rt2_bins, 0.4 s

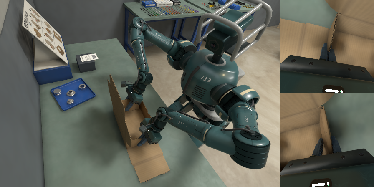R 454 -98 31, 47 -1 -88, -4 -100 -1, 28. L 472 126 20, 48 -2 -88, -5 -100 0, 2. Base. Camera 673 428 717, -35 -61 -71, -90 42 9

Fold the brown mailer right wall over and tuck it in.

0 127 120 128 125 128 127 224 128 128 128 128 128 128 255 128 128 128
